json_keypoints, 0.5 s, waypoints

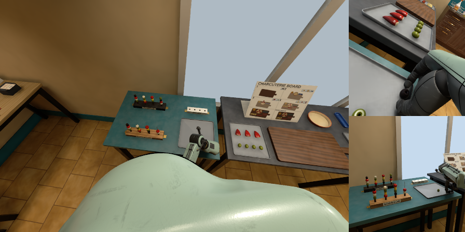R 311 -377 25, 12 -7 -99, -48 -87 0, 17, tips 19 31 148, 20 81 150, 8 53 89, -14 49 80. Base. Camera 97 -24 927, 53 -19 -83, -34 -94 0
{"arm": {"points": [296.7, -369.2, 144.3, 320.3, -361.2, 25.4, 302.4, -393.6, 25.5], "thumb": [19.4, 31.1, 148.3], "index": [20.2, 81.4, 150.2], "middle": [8.3, 52.8, 88.9], "ring": [-13.6, 48.6, 79.8]}, "base": [0.0, 0.0, 0.000]}

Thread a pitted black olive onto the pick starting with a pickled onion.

{"arm": {"points": [296.6, -369.3, 143.8, 316.1, -368.7, 25.0, 306.4, -386.2, 25.0], "thumb": [19.5, 36.3, 148.5], "index": [20.9, 71.8, 149.6], "middle": [8.3, 52.9, 89.1], "ring": [-13.6, 48.6, 79.9]}}
